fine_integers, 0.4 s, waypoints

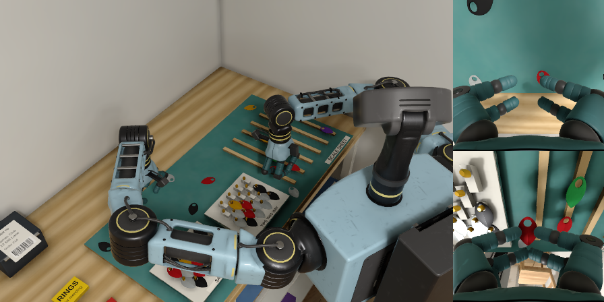R 416 -24 51, -9 -5 -99, 43 -90 0, 15, tips 19 -16 108, 19 15 108, -19 6 108, -19 -6 108. L 529 351 51, 3 1 -100, -42 91 -1, 28, tips 18 22 109, 19 -22 109, -19 -22 109, -19 22 109. Base. Camera -327 545 1023, 64 -34 -69, -48 -88 -2
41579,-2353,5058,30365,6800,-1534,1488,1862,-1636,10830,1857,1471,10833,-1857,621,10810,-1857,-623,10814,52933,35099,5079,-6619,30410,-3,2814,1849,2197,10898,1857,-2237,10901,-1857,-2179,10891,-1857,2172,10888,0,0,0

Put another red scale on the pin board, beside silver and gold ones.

38617,6670,4840,30332,6934,-1434,0,1862,-1467,10735,1857,1284,10704,-1857,353,10618,-1857,-399,10585,53759,39811,3397,-12987,28235,233,2804,1850,2221,10894,1857,-2217,10897,-1857,-2169,10873,-1857,2155,10868,2,-2,-4
